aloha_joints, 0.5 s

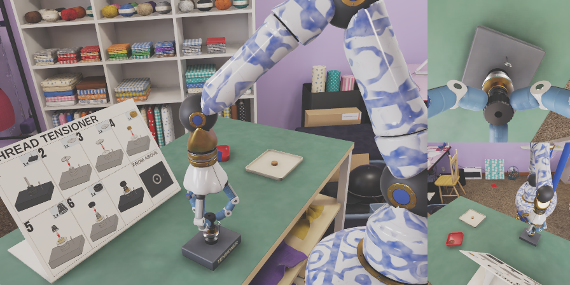R joints 25 20 40 117 -17 49 -134, 440 65 80, -2 0 -100, -93 36 2, 24, tips 0 -20 133, 17 10 133, -18 10 133. Torso joints 504. Base. Camera 125 623 565, 42 -81 -42, -90 -43 -7
[0.430, 0.354, 0.698, 2.044, -0.296, 0.861, -2.340, 0.17, 0.000, -0.020, 0.133, 0.017, 0.010, 0.133, -0.018, 0.010, 0.133, 0.504, 0.000, 0.000, 0.000]

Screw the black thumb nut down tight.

[0.253, 0.313, 0.490, 2.048, -0.203, 0.838, -1.449, 0.05, 0.000, -0.015, 0.130, 0.009, 0.005, 0.128, -0.010, 0.005, 0.129, 0.504, 0.000, 0.000, 0.000]
